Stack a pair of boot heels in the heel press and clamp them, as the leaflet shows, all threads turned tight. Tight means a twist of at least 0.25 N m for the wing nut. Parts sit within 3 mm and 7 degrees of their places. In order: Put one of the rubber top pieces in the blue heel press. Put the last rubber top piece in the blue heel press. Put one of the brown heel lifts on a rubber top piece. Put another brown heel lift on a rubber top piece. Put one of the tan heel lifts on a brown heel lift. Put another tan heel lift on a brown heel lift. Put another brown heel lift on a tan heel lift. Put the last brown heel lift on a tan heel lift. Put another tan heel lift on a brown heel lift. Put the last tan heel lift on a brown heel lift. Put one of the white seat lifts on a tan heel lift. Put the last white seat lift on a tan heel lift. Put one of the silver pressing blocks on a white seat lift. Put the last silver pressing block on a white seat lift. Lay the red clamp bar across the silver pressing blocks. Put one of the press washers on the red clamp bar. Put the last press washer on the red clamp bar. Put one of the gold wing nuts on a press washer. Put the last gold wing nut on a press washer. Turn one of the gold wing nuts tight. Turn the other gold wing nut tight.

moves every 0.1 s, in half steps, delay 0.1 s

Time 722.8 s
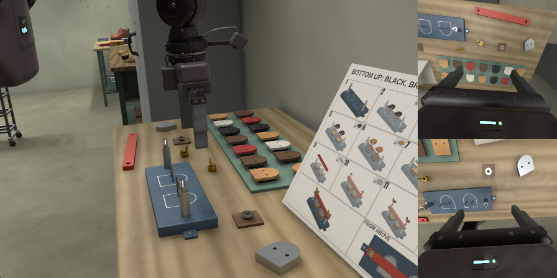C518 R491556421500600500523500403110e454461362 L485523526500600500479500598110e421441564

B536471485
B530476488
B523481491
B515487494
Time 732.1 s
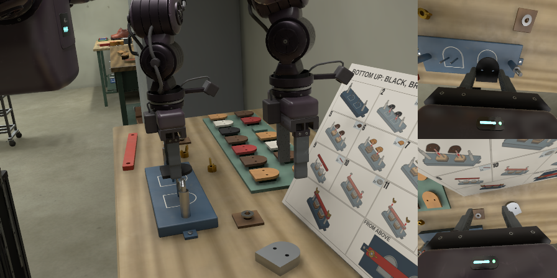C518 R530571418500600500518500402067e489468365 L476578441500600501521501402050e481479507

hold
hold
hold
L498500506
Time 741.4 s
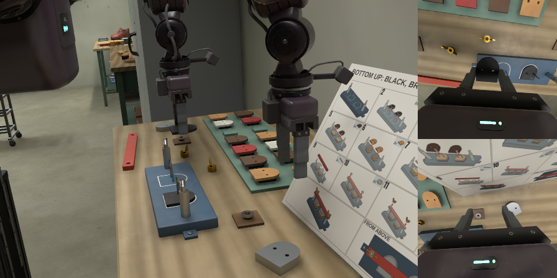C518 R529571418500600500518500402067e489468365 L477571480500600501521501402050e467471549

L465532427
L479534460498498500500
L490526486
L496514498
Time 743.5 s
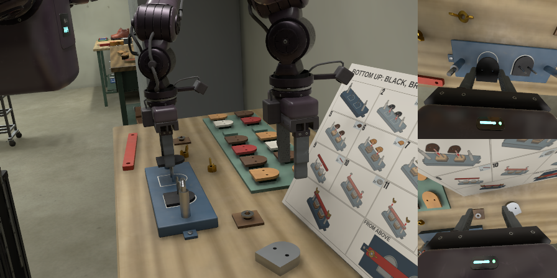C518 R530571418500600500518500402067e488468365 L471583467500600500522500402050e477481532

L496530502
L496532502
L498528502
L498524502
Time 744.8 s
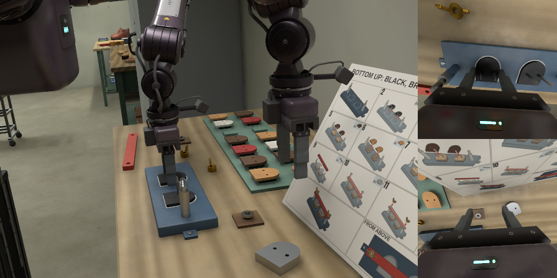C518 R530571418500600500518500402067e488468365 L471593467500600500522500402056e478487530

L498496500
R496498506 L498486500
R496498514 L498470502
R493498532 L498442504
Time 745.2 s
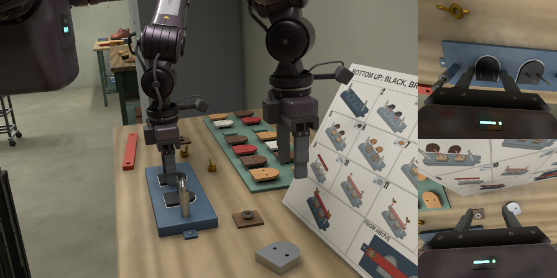C518 R529571418500600500518500402067e488468365 L471592467500600500522500402063e478487530

R489498552 L500418510500500500503e490440520
R485498574 L507408530e477436542
R484502590 L517414554e463444565
R482508600 L528440583
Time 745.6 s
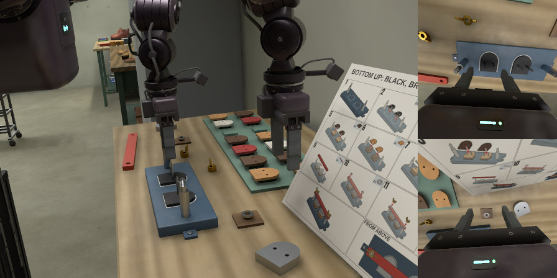C518 R528571429500600500518500402067e492468373 L472576469500600500521500402063e475475536

R482514604 L538468603
R482520604 L540490611
R482522602 L542498613
R482524598 L544504613502502500500e437502565
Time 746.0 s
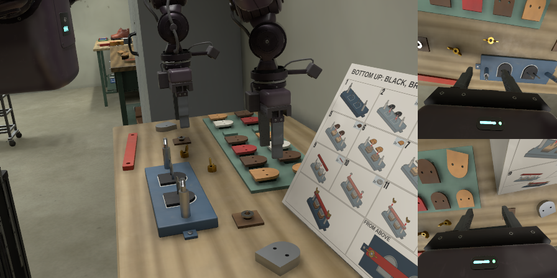C518 R524574451500600500518500402067e497472390 L480567490500600500521500402066e462470556

R482524596 L542508611e441502553
R482522596 L542514609e449510543
R482522592 L542518611e457512533
R485522574 L542520611500502500500
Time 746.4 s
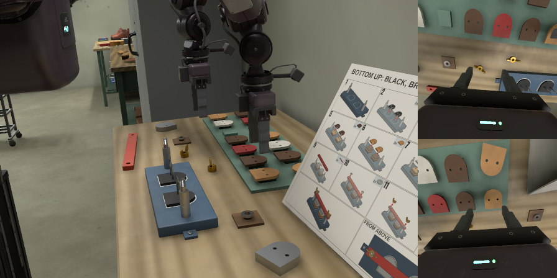C518 R521580474500600499518499402067e497479411 L490569516500600500521500402066e448471569

R489520554 L544518611
R493512532 L542516609502502498500
R496506512 L542518607
R498502500 L544518607
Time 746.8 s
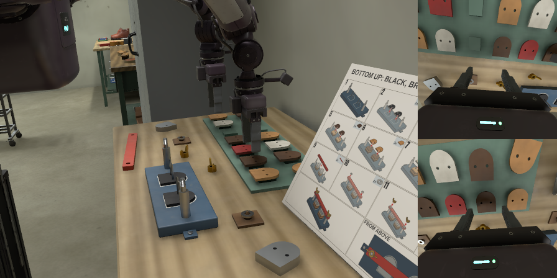C518 R519585488500600499518499402067e493484424 L500574542500600499519499402066e441474574

R498500498 L544516609
L544516611e524524490
L542518611e534534485
L540520609500502500500
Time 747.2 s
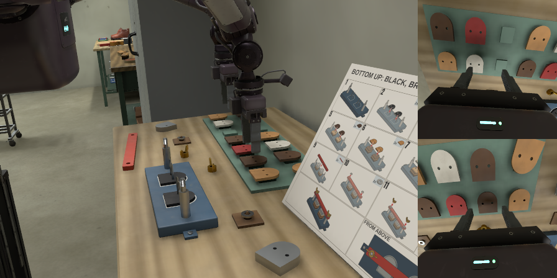C518 R519585488500600500518500402067e493484425 L510578567500600500519500402066e442478574

L542518605
L538514591502502498500e565540455
L529514573e563550449
L517510546
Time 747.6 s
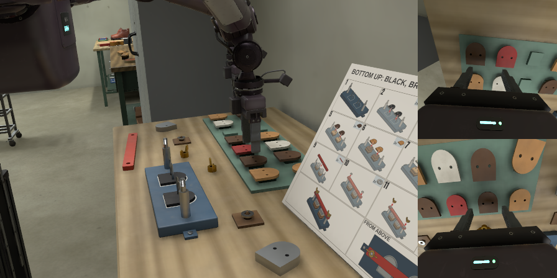C518 R519585488500600500518500402067e493484425 L519583591499600499518499402066e453485567

L508502522
L502498506
L496498500
hold
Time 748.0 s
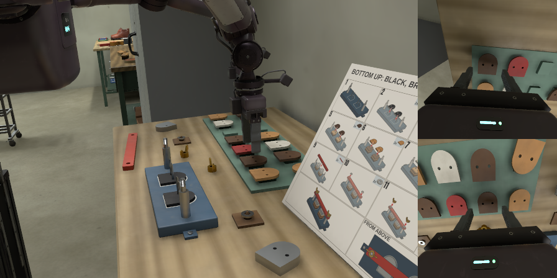C518 R519585488500600500518500402067e493484424 L523585598500600500518500402066e460490561

hold
hold
hold
L494496492
R498498496 L492496490
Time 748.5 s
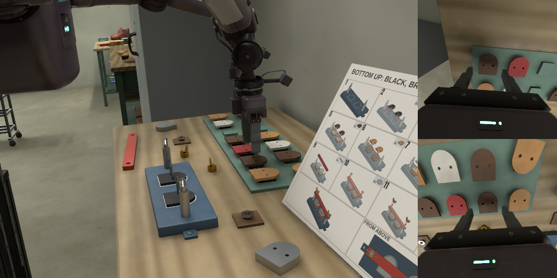C518 R519585488500600500518500402067e493484425 L523585598500600500518500402066e460490561

L492496490
L492496492
R498498496
hold
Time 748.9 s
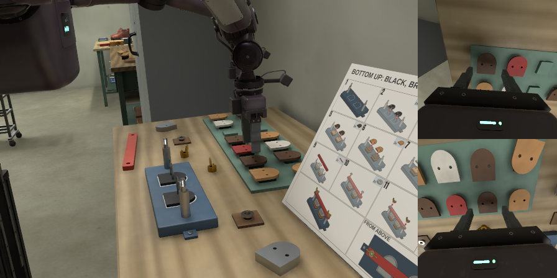C518 R519585488500600500518500402067e493484424 L522585597500600500518500402066e459490562

hold
R498508496 L494508496
R498518496 L494518498
R498528496 L494528498
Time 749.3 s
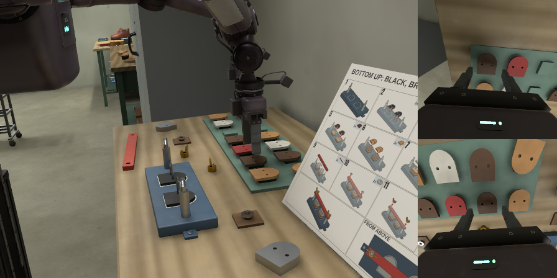C518 R519586488500600500518500402067e493484424 L522586597500600500518500402066e459490562

R498530498 L494532498
R498526496 L494528498
R498520496502500500460 L494520496500500498460
R496512498502500500460 L494510494500500498460
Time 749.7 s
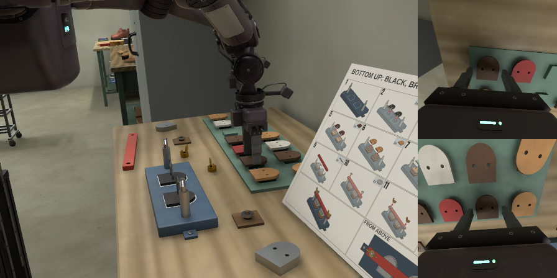C518 R519593488500600500518500402067e493489426 L522593598500600500518500402066e461495559

R496508496500500500460 L494504496502500500460
L494500496
R498500496500500500460 L494498494500500500500
R498500496500500500490 L496496494500500500460
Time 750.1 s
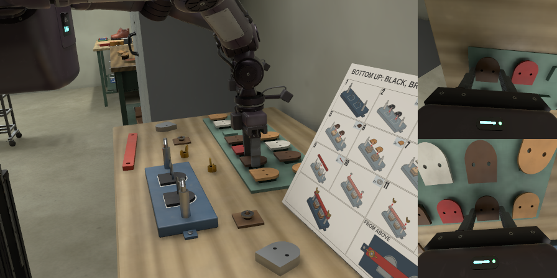C518 R519594488500600500518500402053e493490426 L522595598500600500518500402053e461497559

R498500496500500498490 L496496496500500500490
R498500496500500498490 L494498496500500500490
L494498496500500500490
hold
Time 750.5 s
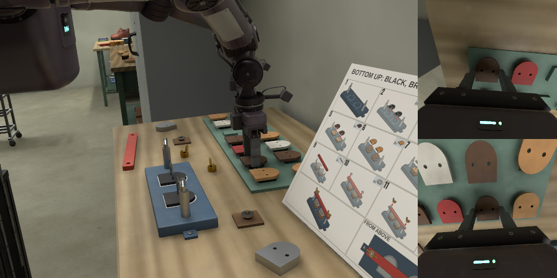C518 R519594488500600500518500402053e493490426 L522595598500600500517500402053e462497558

hold
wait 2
R498488494 L490484492
R496470488 L488466484
R493442470e511456468 L479438460500498500500
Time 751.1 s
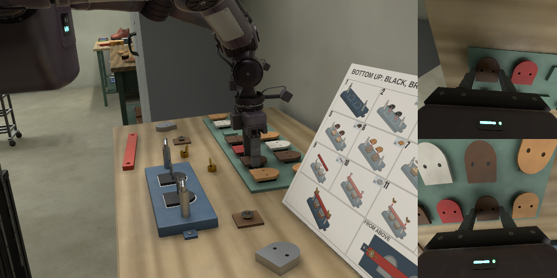C518 R519594487500600500518500402053e493489425 L522594598500600500517500402053e461496559

R489422448 L471414435e439442557
R488418422500498502500e516442422 L464412417e439454547
R484426404e510442410 L456430401
R486444394 L458452391
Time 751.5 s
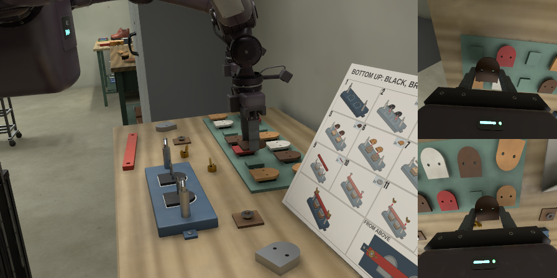C518 R517579477501600500519500402053e497478411 L517578586501600501518500402053e447484572

R482474386498498502500 L454484385
R484490382 L454496381
R482498382500498500500 L452500381498498500500e494492502
R482498392 L450500381
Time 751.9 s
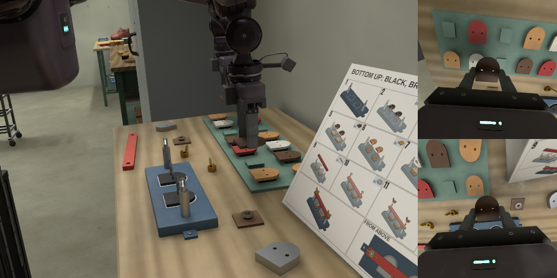C518 R514571452500600500520500402053e496470387 L508572561500600501518501402053e438481576

R484498408500498500500 L450498379e520490488
R487500436 L452500381e530482483
R495500464 L454500383500498502500
R498500484 L452502383
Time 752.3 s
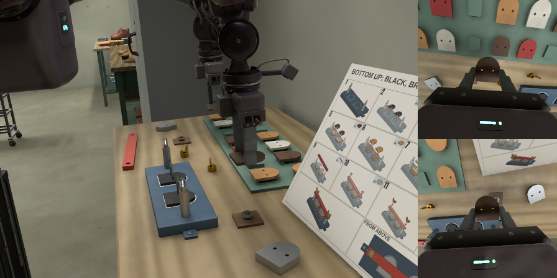C518 R511571432500600501521501402053e490469368 L497572535501600500519500402053e440478575

L452500383
L452500383e563498455
L452498381498498500500e569480441
L452498383e571480429
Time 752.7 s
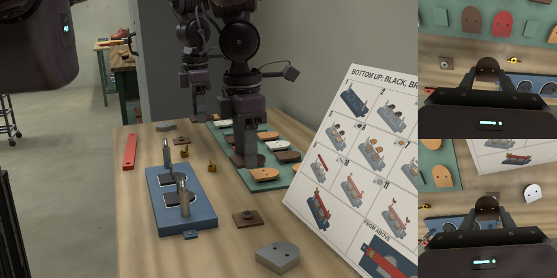C518 R511571431500600500521500402053e490469367 L487572509500600501520501402053e452478567

L452500383e574496417
L454500385e570504409
R498498500 L456498389e562488397
L460506407e548490405
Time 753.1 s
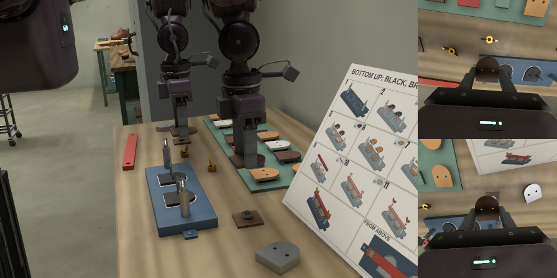C518 R511571430500600500521500402053e490469367 L477572482500600500521500402053e468475549

L469518431500498500500e533508427
L483526460
L492524486
L496516500
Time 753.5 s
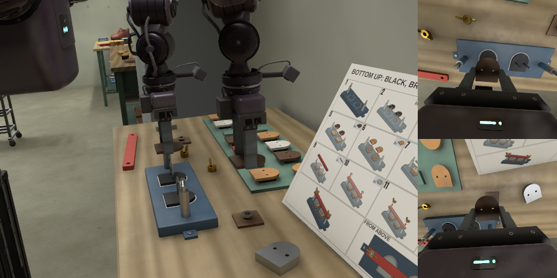C518 R511571430500600500521500402053e490470367 L471576466500600501522501402053e477476532

hold
L498500500
L498500500
hold
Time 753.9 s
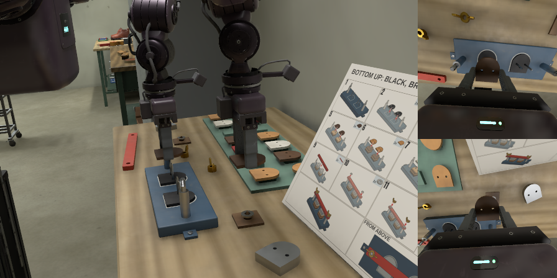C518 R511571430500600500521500402053e490470367 L470578466500600500522500402053e477477531

hold
hold
R498498504 L500498504
L500500508
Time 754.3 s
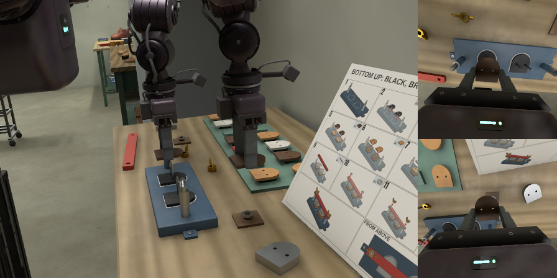C518 R511571430500600500521500402053e490470367 L471579466500600500522500402053e477478531

R498498504 L500500506
hold
hold
L498500500
L496506500
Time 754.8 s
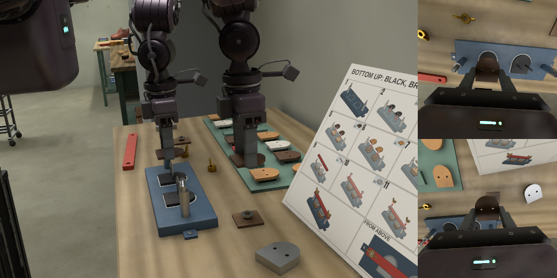C518 R511571431500600500521500402053e490470367 L471579467500600500522500402053e477478532

L496512500
L496514500
L498512500
L498512502
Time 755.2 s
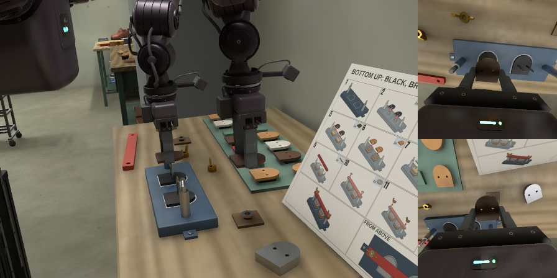C518 R511571431500600500521500402053e490470367 L471581467500600500522500402053e477479532

L496514502
L496522502
L498528500
L498530500
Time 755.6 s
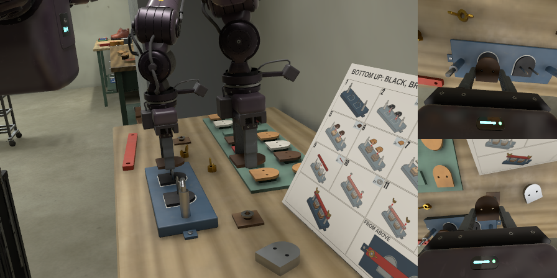C518 R511571431500600500521500402053e490470367 L471585467500600500522500402053e478482531

L498528502
L498522502
L498514500500500500511
L498506500
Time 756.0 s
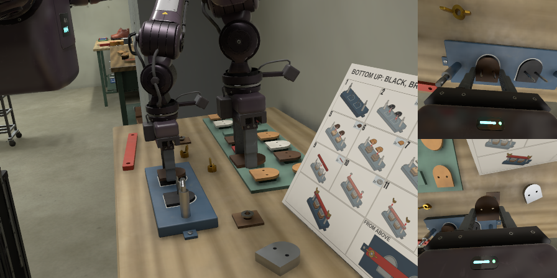C518 R511571431500600500521500402053e490470367 L471591467500600500522501402053e478486530

hold
hold
hold
hold
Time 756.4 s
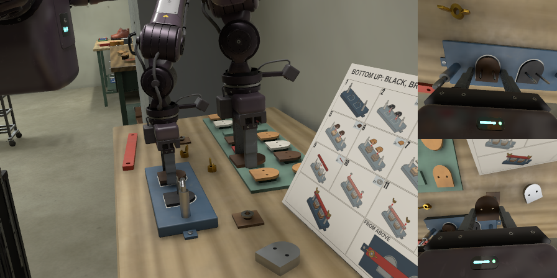C518 R511571431500600500521500402053e490470367 L471592467500600501522501402064e478486530

L498496502
L498484502
L498468500
L498438502
R496498502 L498416508e490444522
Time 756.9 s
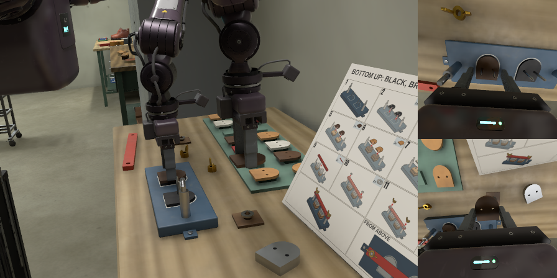C518 R511571431500600500521500402053e490470367 L471589466500600500522500402064e478484530

R488498504 L502426524e481446536
R478498506 L507448546500500500503
R460498511e502498508 L516472578
R442496521 L524490606500502500500
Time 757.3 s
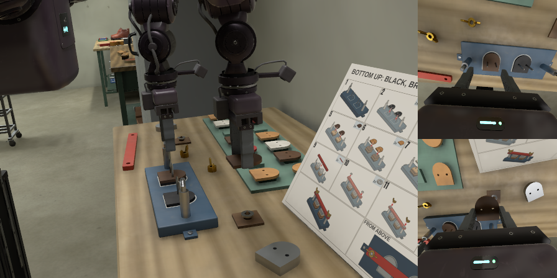C518 R508571431500600500521500402053e490470367 L472573472500600500522500402064e474474538

R423500526 L524502620
R411500526 L524502624
R409500524500498502500 L524504622
R415504524 L526508623e415502572
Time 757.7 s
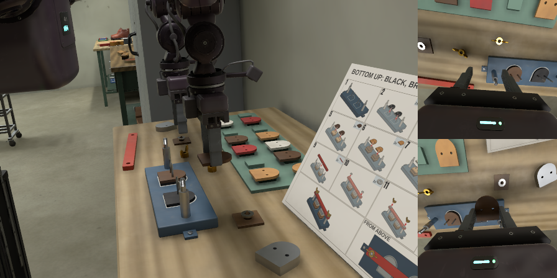C518 R493571436500600500521500402053e491469370 L478572497500600500521500402067e458472561

R432520519 L526512623500502500500
R450532513e513518540 L528514621
R472528507 L528516621
R486518502500500500500 L528514621502502498500
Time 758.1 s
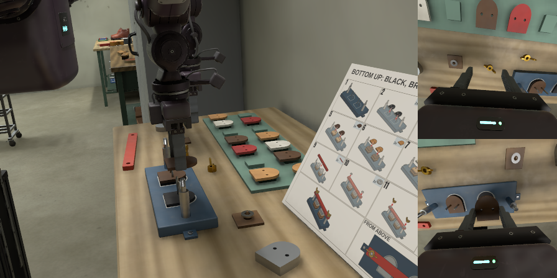C518 R478575441500600500522500402053e494472378 L484575525500600499520499402067e439475575

R494510498 L526514621
L526514621
L526514621
R498498498 L528514621502502500500e496520504
